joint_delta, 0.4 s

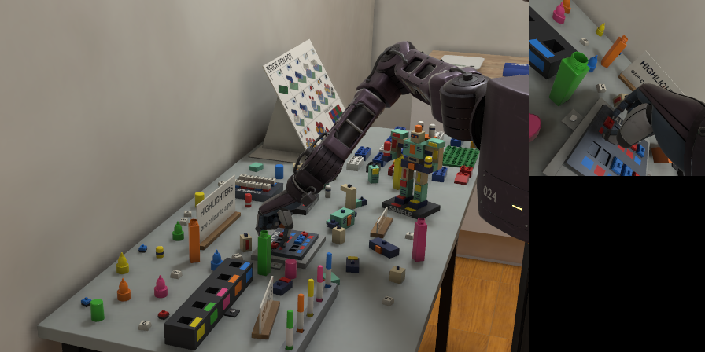R joints 78 107 -120 119 20 -44 96, 278 -489 813, 0 0 -100, 73 -69 0, 15, tips 14 19 104, 13 58 105, 6 37 55, -8 34 49, -18 34 45. Torso joints 650. Base. Camera 939 886 1519, -40 -85 -35, -91 42 1

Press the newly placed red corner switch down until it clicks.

R488521543521547488460499t499501500i499501499m499499507r500499504l501498504 B500500500
